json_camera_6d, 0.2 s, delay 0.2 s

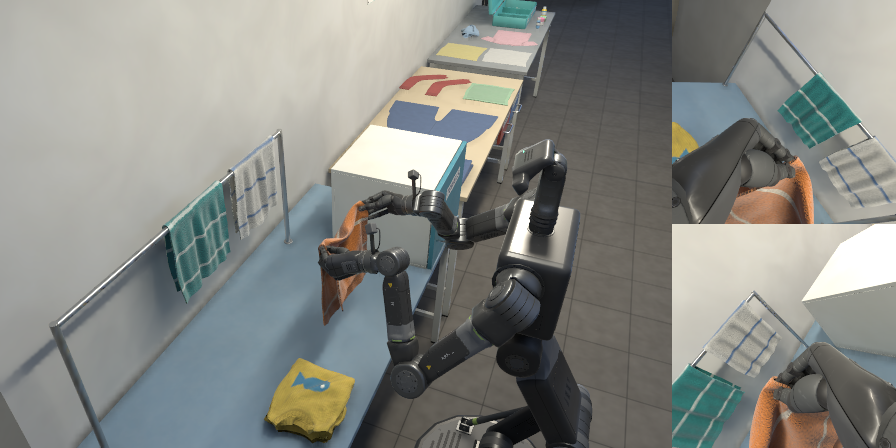R 83 -51 1793, -95 32 5, -9 -41 91, 0, tips 15 41 125, 21 53 126, 1 52 126, -12 47 122, -28 49 110. L -28 74 1619, -41 -28 87, 86 -44 27, 0, tips 15 -39 126, 21 -54 127, 2 -50 126, -13 -47 122, -28 -50 110. Base. Camera 1439, -2 -82 -58
{"right": {"position": [0.083, -0.051, 1.793], "rotation": [-0.308, -0.853, -0.422, -0.093, -0.414, 0.905], "gripper": 0.000, "thumb": [0.015, 0.041, 0.125], "index": [0.021, 0.053, 0.126], "middle": [0.001, 0.052, 0.126], "ring": [-0.012, 0.047, 0.122], "little": [-0.028, 0.049, 0.110]}, "left": {"position": [-0.028, 0.074, 1.619], "rotation": [-0.303, -0.854, -0.422, 0.859, -0.436, 0.267], "gripper": 0.000, "thumb": [0.015, -0.039, 0.126], "index": [0.021, -0.054, 0.127], "middle": [0.002, -0.050, 0.126], "ring": [-0.013, -0.047, 0.122], "little": [-0.028, -0.050, 0.110]}, "base": [0.000, 0.000, 0.000]}

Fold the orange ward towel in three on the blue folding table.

{"right": {"position": [0.114, -0.045, 1.833], "rotation": [-0.347, -0.845, -0.406, -0.118, -0.390, 0.913], "gripper": 0.000, "thumb": [0.022, 0.087, 0.096], "index": [0.018, 0.024, 0.111], "middle": [0.005, 0.038, 0.118], "ring": [-0.012, 0.047, 0.122], "little": [-0.028, 0.049, 0.110]}, "left": {"position": [0.006, 0.089, 1.648], "rotation": [-0.346, -0.847, -0.403, 0.835, -0.474, 0.279], "gripper": 0.000, "thumb": [0.022, -0.089, 0.095], "index": [0.019, -0.025, 0.112], "middle": [0.006, -0.037, 0.118], "ring": [-0.013, -0.047, 0.122], "little": [-0.028, -0.049, 0.110]}, "base": [0.000, 0.000, 0.000]}
